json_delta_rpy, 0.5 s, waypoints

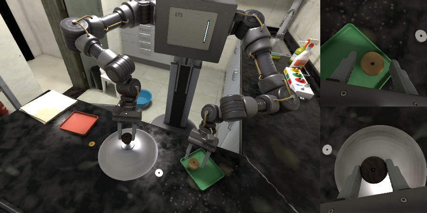R 597 -148 869, 50 11 -86, 21 -98 0, 44. L 587 147 816, 55 -12 -83, -22 -98 0, 61. Camera 958 59 1418, -72 -15 -68, -26 96 6

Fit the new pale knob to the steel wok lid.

{"right": {"position": {"x": -3.3, "y": -15.9, "z": 45.9}, "rotation": {"roll": 0.0, "pitch": -0.2, "yaw": -6.0}, "grip": 0.32}, "left": {"position": {"x": -0.7, "y": 0.0, "z": -20.1}}}
